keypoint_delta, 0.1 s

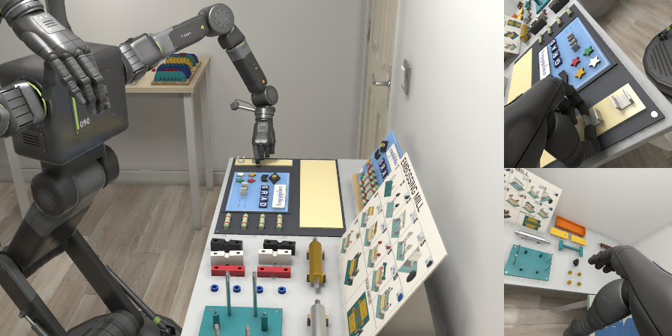R -294 291 868, -1 100 0, 89 1 -45, 96, tips 15 -12 123, 21 106 124, 4 106 125, -13 107 122, -28 104 102. L 5 818 1722, 0 100 0, 8 0 100, 5, tips 18 -32 107, 18 -60 108, 7 -43 66, -10 -41 59, -22 -41 53. Base. Camera 818, -1 44 90, 100 2 0

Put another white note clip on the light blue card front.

R500500500 L500495500501500495501500506t500494497i501507496m500500498r500499499l500499498 B500500500
